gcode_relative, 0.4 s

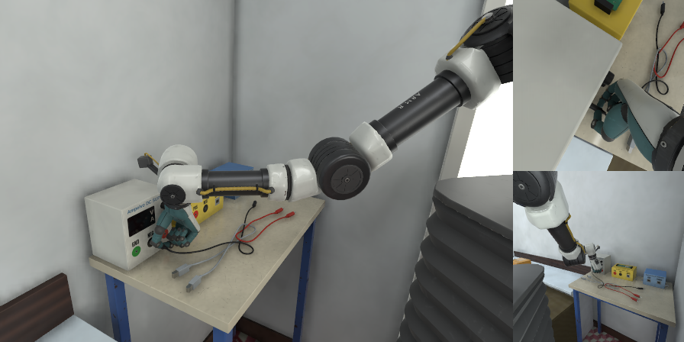R 594 -385 29, 49 22 -84, -55 -67 -50, 0, tips 18 36 106, 19 56 108, 6 45 63, -10 43 56, -22 42 51. Camera 545 250 442, -24 -91 -33, -97 24 4

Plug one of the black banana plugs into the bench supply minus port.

G91 G1 X12.5 Y-8.9 Z3.7
M100 (thumb) 1.1 4.2 -3.2
M100 (index) 0.8 -4.4 -5.1
